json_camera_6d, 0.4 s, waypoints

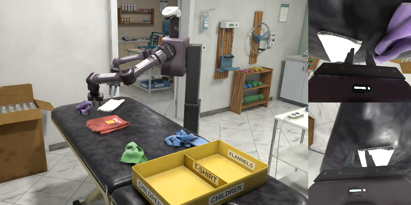R -366 -75 2425, -14 99 -1, 95 13 -29, 33. L -439 18 2144, -4 62 79, -100 -2 -3, 32. Base. Camera 1576, 2 -95 -31
{"right": {"position": [-0.366, -0.075, 2.425], "rotation": [0.283, 0.044, 0.958, 0.949, 0.130, -0.286], "gripper": 0.033}, "left": {"position": [-0.439, 0.018, 2.144], "rotation": [0.002, 0.788, -0.616, -0.999, -0.021, -0.029], "gripper": 0.032}, "base": [0.000, 0.000, 0.000]}

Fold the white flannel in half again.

{"right": {"position": [-0.356, -0.109, 2.423], "rotation": [0.257, 0.046, 0.965, 0.944, 0.204, -0.261], "gripper": 0.036}, "left": {"position": [-0.436, -0.011, 2.123], "rotation": [-0.041, 0.799, -0.600, -0.995, -0.090, -0.053], "gripper": 0.035}, "base": [0.000, 0.000, 0.000]}
